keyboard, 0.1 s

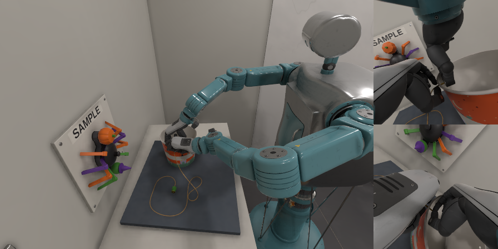R -87 539 663, 2 100 -10, -99 3 13, 0, tips 18 38 106, 19 52 107, 7 44 65. L -93 541 635, -41 82 39, 89 46 -4, 1, tips 18 -35 106, 19 -59 107, 7 -43 72. Base. Camera 686, -4 54 84, 100 7 0

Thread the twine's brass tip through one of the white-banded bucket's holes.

R> index -1 1 0 middle 0 0 2 L> z3
